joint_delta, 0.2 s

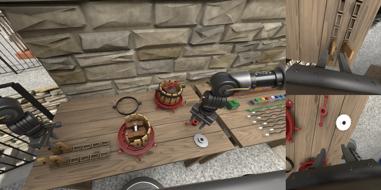R joints 101 53 -124 125 -65 -8 -145, 400 -349 211, 0 1 -100, -83 -56 0, 50. L joints 94 64 -122 113 -63 -9 -131, 405 446 168, 0 1 -100, -100 -7 0, 33. Torso joints 879. Base. Camera 129 -9 775, 68 -8 -73, -12 -99 0

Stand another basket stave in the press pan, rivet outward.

R500500500499500500500500 L492498499495507497497500 B500500500
